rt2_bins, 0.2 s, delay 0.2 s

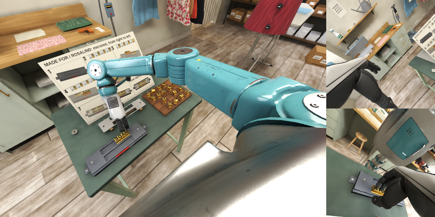R 439 -83 67, -1 3 -100, -96 29 2, 25, tips 15 27 124, 24 67 125, 6 67 125. L 504 352 419, 0 0 -100, -100 0 0, 96, tips 15 12 123, 21 -106 124, 4 -106 125. Base. Head -38 52. Camera 120 -46 519, 49 -38 -79, -61 -79 0

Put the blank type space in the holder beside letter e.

0 144 97 128 128 127 76 186 128 128 128 128 128 128 128 128 128 128 128 128 128 128 128 0 128 128 128 128 128 128 128 128 128 128 128 128 128 128
